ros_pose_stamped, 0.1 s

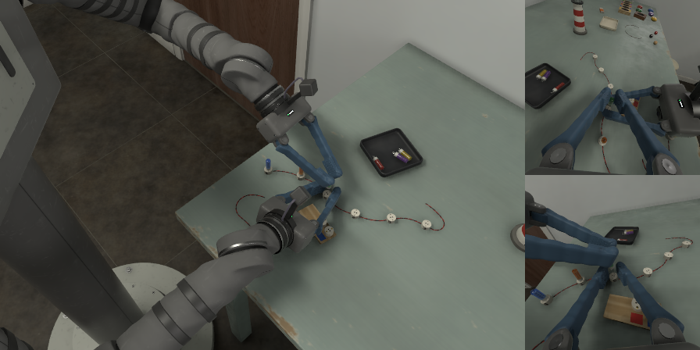R 567 99 821, 58 74 -34, 79 -61 0, 16. L 568 101 870, 64 -54 -54, -62 -79 5, 8. Camera 479 -395 1572, -4 57 -82, 100 5 -2
right_pose: {position: {x: 0.5673, y: 0.0988, z: 0.8211}, orientation: {x: -0.736, y: -0.359, z: -0.515, w: 0.253}}
right_gripper: {position: 0.0158}
left_pose: {position: {x: 0.5678, y: 0.1012, z: 0.8698}, orientation: {x: 0.833, y: -0.274, z: 0.446, w: 0.178}}
left_gripper: {position: 0.0081}

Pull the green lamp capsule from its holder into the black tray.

right_pose: {position: {x: 0.5674, y: 0.0988, z: 0.8221}, orientation: {x: -0.736, y: -0.359, z: -0.515, w: 0.253}}
right_gripper: {position: 0.0319}
left_pose: {position: {x: 0.5767, y: 0.1077, z: 0.8838}, orientation: {x: 0.856, y: -0.282, z: 0.403, w: 0.160}}
left_gripper: {position: 0.0056}
